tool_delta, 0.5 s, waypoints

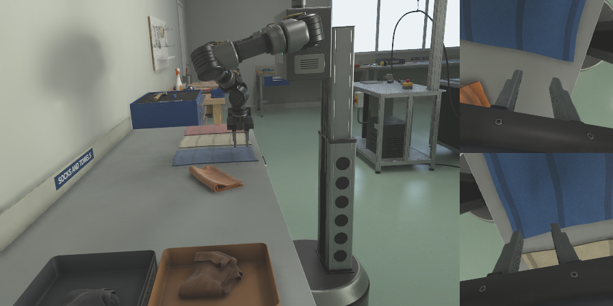R 29 412 1832, -1 100 -10, -100 0 3, 40. L 27 412 1592, 0 99 10, 100 0 -3, 40. Base. Camera 1321, -1 27 96, 100 5 0

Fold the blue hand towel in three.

R487480534501492493500 L542532540500492493500 B500500500
